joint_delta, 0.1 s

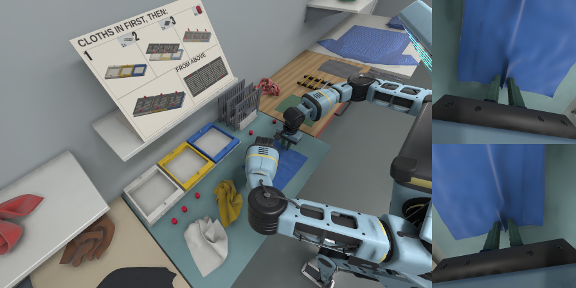R joints 105 19 -98 85 82 -79 -23, 518 -67 14, 0 0 -100, 100 0 0, 18. L joints 110 30 -105 91 86 -74 -28, 521 156 14, -1 2 -100, -100 -1 1, 17. Torso joints 430. Base. Camera 282 596 821, 50 -42 -76, -71 -69 -9

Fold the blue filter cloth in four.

R498500499497502499497491 L499501499501499502500491 B500500500
